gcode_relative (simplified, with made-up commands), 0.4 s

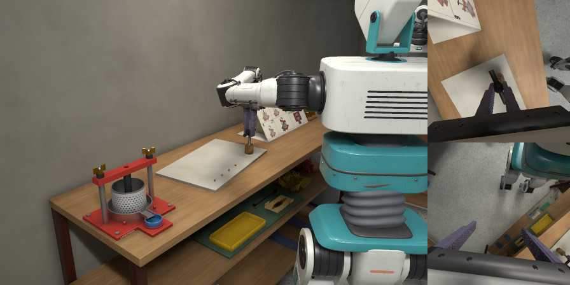R 350 -200 351, 0 0 -100, 0 100 0, 128. L 591 329 107, 0 0 -100, -69 -73 0, 23. Base. Camera -948 401 645, 93 5 -36, 6 -100 0

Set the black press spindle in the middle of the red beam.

T2 G91 G1 X-1.1 Y0.0 Z52.4 A0.0 B0.0 C0.2 S0.5
